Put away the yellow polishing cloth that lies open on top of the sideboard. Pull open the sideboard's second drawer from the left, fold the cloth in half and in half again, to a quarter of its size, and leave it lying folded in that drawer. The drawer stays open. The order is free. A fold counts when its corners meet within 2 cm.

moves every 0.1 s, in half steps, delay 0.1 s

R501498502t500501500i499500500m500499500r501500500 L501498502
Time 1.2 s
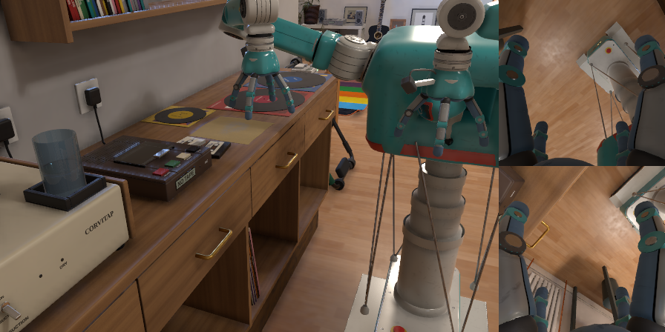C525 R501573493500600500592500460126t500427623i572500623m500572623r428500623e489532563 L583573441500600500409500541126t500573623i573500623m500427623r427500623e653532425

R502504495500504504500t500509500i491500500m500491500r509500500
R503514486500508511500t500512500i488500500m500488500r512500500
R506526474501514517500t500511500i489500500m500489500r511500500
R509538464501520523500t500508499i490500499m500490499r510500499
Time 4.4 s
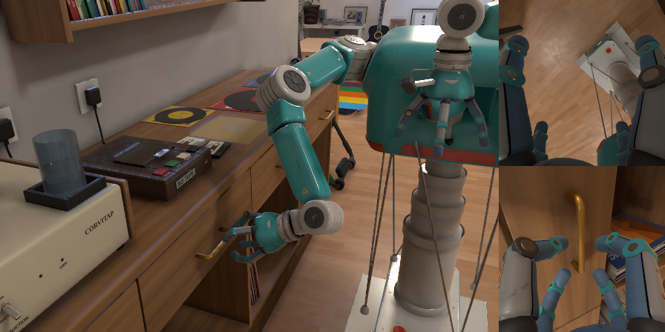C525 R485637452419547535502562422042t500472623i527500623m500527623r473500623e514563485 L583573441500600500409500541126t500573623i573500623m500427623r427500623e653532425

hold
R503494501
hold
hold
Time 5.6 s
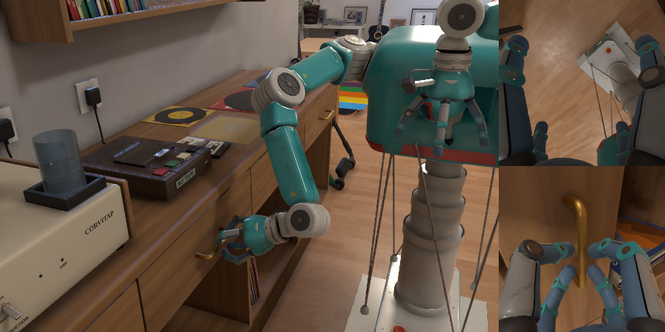C525 R478640455419547535502562422018t500483620i515500619m500514619r485500619e511564487 L583573441500600500409500541126t500573623i573500623m500427623r427500623e653532425

R482506508m500511505
R490504507i508500503m500509503r492500503 L501496502
Ri503500501m500504501r497500501
Ri501500500m500501500r499500500
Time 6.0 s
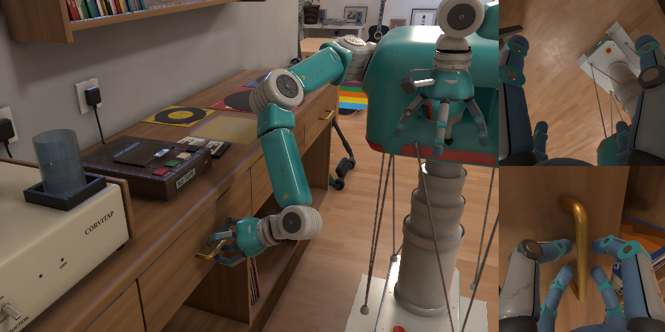C525 R475642456419547535503562422034t500477623i523500623m500524624r477500623e510565488 L583573441500600500409500541126t500573623i573500623m500427623r427500623e653532425

R501496502
Rt500504500i495500500m500494500r505500500
Rt500505500
Rt500505500i494500500m500494500r506500500
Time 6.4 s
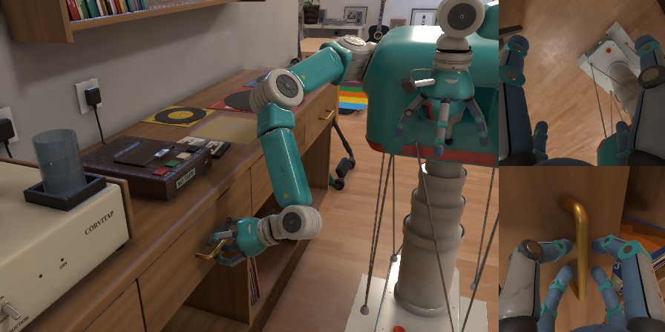C525 R475642456419547535503562422031t500478623i522500623m500523624r478500624e510565488 L583573441500600500409500541126t500573623i573500623m500427623r427500623e653532425

Rt500505500i494500499m500493499r506500499
Rt500505500i494500499m500493499r506500499
Rt500505500i494500500r506500500
Rt500505500m500495500
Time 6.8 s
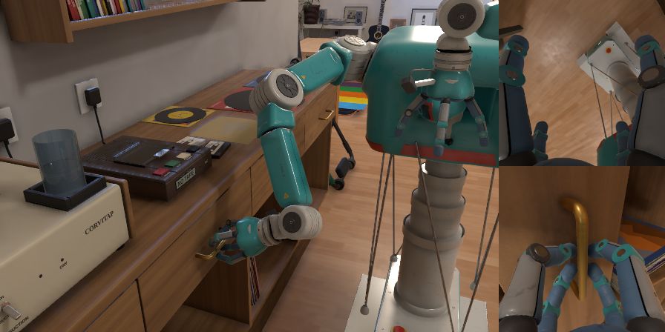C525 R475642456419547535503562422017t500484623i516500623m500515623r484500623e510565488 L583573441500600500409500541126t500573623i573500623m500427623r427500623e653532425

Rt500505500i495500500m500495500r505500500
Rt500505500i495500500m500495500r505500500
Rt500505500i494500500m500495500r506500500
Rt500505500i495500500m500495500r505500500
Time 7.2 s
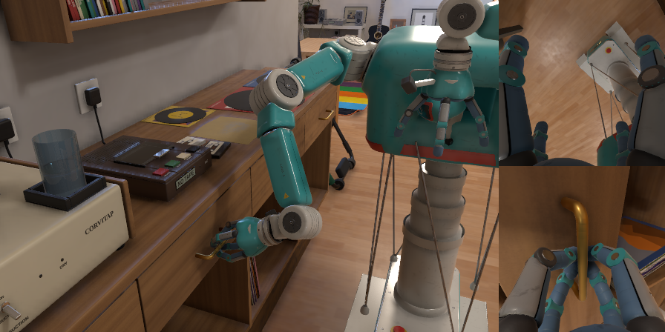C525 R475642456419547535503562422007t500490623i510500623m500510623r490500623e510565488 L583573441500600500409500541126t500573623i573500623m500427623r427500623e653532425

Rt500500499i494500500m500494500r506500500
Rt500501499i495500499m500495499r505500499
Rt500509495i487500492m500487492r513500492
Rt500517490i478500483m500478483r522500483
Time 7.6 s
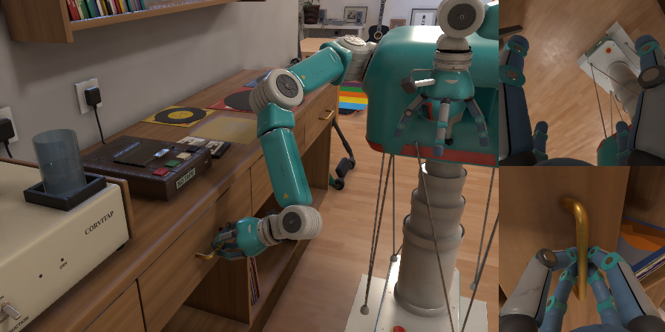C525 R475642456419547535503562422004t500491623i508500625m500508625r493500625e510565488 L583573441500600500409500541126t500573623i573500623m500427623r427500623e653532425

Rt500519488i475500480m500475480r524500480
Rt500519487i474500479m500474479r526500479
Rt500521485i472500476m500472476r527500477
Rt500522483i470500473m500470473r529500474
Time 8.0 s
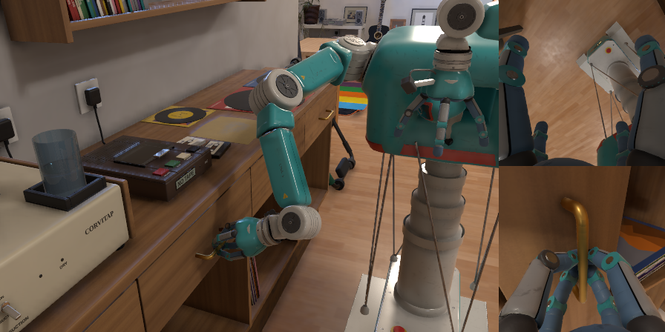C525 R475642456419547535502562422000t500494622i505500622m500506622r495500622e510565488 L583573441500600500409500541126t500573623i573500623m500427623r427500623e653532425

hold
hold
R520496491
R537496484
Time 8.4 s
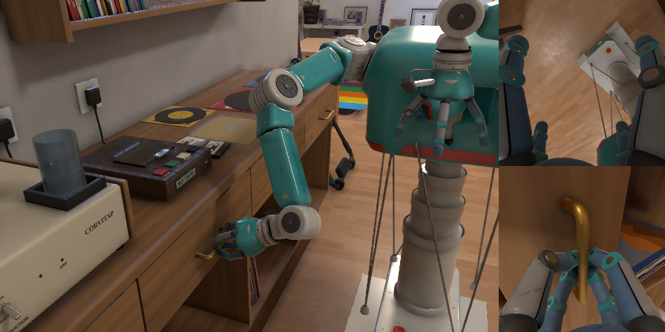C525 R475642456419547535502562422000t500494622i505500622m500506622r496500622e510565488 L583573441500600500409500541126t500573623i573500623m500427623r427500623e653532425

R561496474t500501500i498500499m500497499r502500499
R578496465t500509494i485500490m500485490r514500491
R592496461t500518487i474500479m500474479r525500480
R598496459499498498500t500523482i468500472m500468472r531500472e556510463
